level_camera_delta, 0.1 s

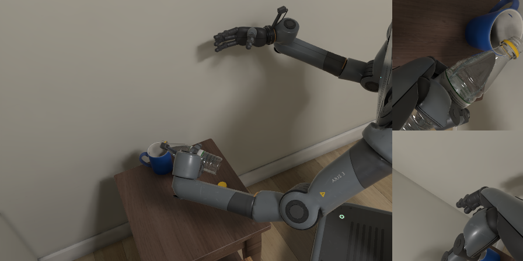R 44 603 1092, -56 -9 -82, -83 1 56, 96, tips 17 -13 122, 29 106 124, 6 107 125, -18 107 121. L -108 890 889, 32 20 93, 31 -94 10, 27, tips 17 -22 122, 26 -69 124, 6 -61 124, -14 -66 120. Camera 987, -8 66 75, 99 13 0

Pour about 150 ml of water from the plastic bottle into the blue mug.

R500500500 L500496500498501495485t501484498i499507499m500507499r500501500
